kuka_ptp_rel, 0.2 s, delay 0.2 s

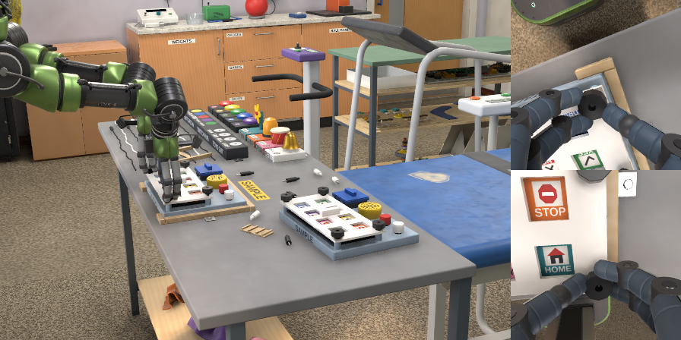R joints -8 2 77 36 -78 88, 460 -114 861, 0 -9 -100, 5 -99 9, 10, tips 0 -15 143, 12 7 144, -12 17 147. L joints -23 2 77 -36 -79 -87, 461 119 862, -4 -8 -100, 44 89 -9, 10, tips 0 13 143, 12 -19 147, -12 -9 145. Torso joints 823. Base. Camera 195 -1605 1387, 29 91 -30, 95 -31 -3

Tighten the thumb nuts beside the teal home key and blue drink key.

R: PTP_REL {A1 -0.14, A2 -0.03, A3 0.07, A4 -0.27, A5 0.60, A6 1.02}
R: GRIP(0.0)
R: SET_index({index_x 0.0, index_y 0.6, index_z 0.9})
R: SET_middle({middle_x 0.0, middle_y -1.1, middle_z -1.4})
L: PTP_REL {A1 0.02, A2 -0.22, A3 0.20, A4 -0.19, A5 0.68, A6 -0.69}
L: GRIP(0.0)
L: SET_index({index_x 0.0, index_y 0.8, index_z -1.0})
L: SET_middle({middle_x 0.0, middle_y -1.4, middle_z 1.1})
